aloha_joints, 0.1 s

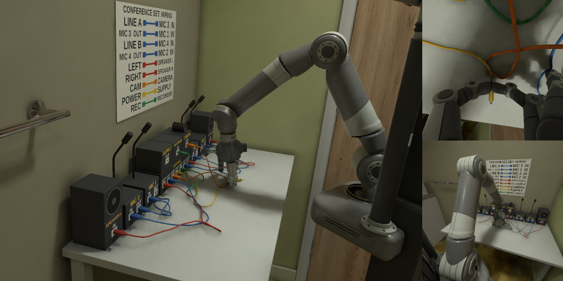R joints -40 24 -10 110 -21 63 49, 475 216 22, -5 -18 -98, 84 -54 6, 0, tips 0 -14 157, 30 112 167, 0 8 160, -30 111 167. Torso joints 563. Camera -430 1059 574, 74 -60 -30, -61 -79 7
[-0.707, 0.416, -0.182, 1.924, -0.365, 1.098, 0.862, 0.00, 0.000, -0.014, 0.157, 0.030, 0.112, 0.167, 0.000, 0.008, 0.160, -0.030, 0.111, 0.167, 0.563]

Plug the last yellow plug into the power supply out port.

[-0.765, 0.366, -0.192, 1.961, -0.464, 1.067, 0.881, 0.00, 0.000, -0.010, 0.155, 0.030, 0.110, 0.168, 0.000, 0.002, 0.157, -0.030, 0.110, 0.168, 0.563]
